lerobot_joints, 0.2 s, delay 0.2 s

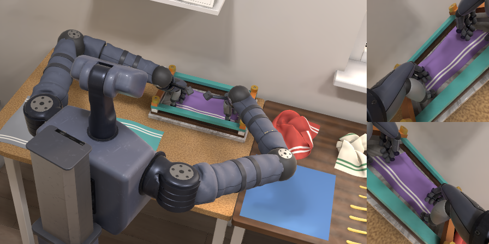R joints 80 36 -84 89 -118 55 -149, 639 -102 818, 3 1 -100, 88 47 3, 30, tips 15 24 124, 21 69 125, 4 70 125, -13 70 122, -27 72 109. L joints 95 30 -106 102 51 -69 86, 591 82 817, 3 0 -100, -100 -4 -3, 26, tips 15 -26 124, 21 -67 126, 4 -67 126, -12 -68 122, -28 -70 109. Torso joints 564. Base. Camera -729 -630 2144, 65 33 -69, 52 -85 8
{"right_j1.pos": 79.8, "right_j2.pos": 35.8, "right_j3.pos": -84.5, "right_j4.pos": 89.0, "right_j5.pos": -117.5, "right_j6.pos": 54.9, "right_j7.pos": -149.1, "right_grip.pos": 32, "right_thumb_x.pos": 15.0, "right_thumb_y.pos": 24.2, "right_thumb_z.pos": 124.3, "right_index_x.pos": 20.8, "right_index_y.pos": 69.4, "right_index_z.pos": 125.3, "right_middle_x.pos": 3.7, "right_middle_y.pos": 69.8, "right_middle_z.pos": 125.3, "right_ring_x.pos": -12.7, "right_ring_y.pos": 70.1, "right_ring_z.pos": 121.5, "right_little_x.pos": -27.4, "right_little_y.pos": 72.1, "right_little_z.pos": 109.3, "left_j1.pos": 94.9, "left_j2.pos": 29.7, "left_j3.pos": -106.0, "left_j4.pos": 102.1, "left_j5.pos": 51.2, "left_j6.pos": -69.0, "left_j7.pos": 86.2, "left_grip.pos": 27, "left_thumb_x.pos": 15.2, "left_thumb_y.pos": -26.2, "left_thumb_z.pos": 124.4, "left_index_x.pos": 21.1, "left_index_y.pos": -67.3, "left_index_z.pos": 125.7, "left_middle_x.pos": 3.7, "left_middle_y.pos": -67.4, "left_middle_z.pos": 125.6, "left_ring_x.pos": -12.3, "left_ring_y.pos": -67.9, "left_ring_z.pos": 121.5, "left_little_x.pos": -27.9, "left_little_y.pos": -70.3, "left_little_z.pos": 109.0, "t1.pos": 563.6, "forward.pos": 0.0, "left.pos": 0.0, "turn_left.pos": 0.0}

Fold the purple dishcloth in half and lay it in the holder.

{"right_j1.pos": 79.5, "right_j2.pos": 35.7, "right_j3.pos": -84.6, "right_j4.pos": 88.9, "right_j5.pos": -117.8, "right_j6.pos": 54.6, "right_j7.pos": -149.1, "right_grip.pos": 32, "right_thumb_x.pos": 15.0, "right_thumb_y.pos": 24.6, "right_thumb_z.pos": 124.3, "right_index_x.pos": 20.8, "right_index_y.pos": 68.9, "right_index_z.pos": 125.5, "right_middle_x.pos": 3.8, "right_middle_y.pos": 69.1, "right_middle_z.pos": 125.1, "right_ring_x.pos": -12.7, "right_ring_y.pos": 69.9, "right_ring_z.pos": 121.4, "right_little_x.pos": -27.5, "right_little_y.pos": 72.3, "right_little_z.pos": 109.4, "left_j1.pos": 94.7, "left_j2.pos": 29.7, "left_j3.pos": -106.0, "left_j4.pos": 102.0, "left_j5.pos": 50.9, "left_j6.pos": -68.9, "left_j7.pos": 86.4, "left_grip.pos": 27, "left_thumb_x.pos": 15.3, "left_thumb_y.pos": -25.7, "left_thumb_z.pos": 124.3, "left_index_x.pos": 21.1, "left_index_y.pos": -67.8, "left_index_z.pos": 125.8, "left_middle_x.pos": 3.8, "left_middle_y.pos": -67.7, "left_middle_z.pos": 125.7, "left_ring_x.pos": -12.3, "left_ring_y.pos": -68.3, "left_ring_z.pos": 121.6, "left_little_x.pos": -27.7, "left_little_y.pos": -70.7, "left_little_z.pos": 108.7, "t1.pos": 563.6, "forward.pos": 0.1, "left.pos": 0.0, "turn_left.pos": 0.0}
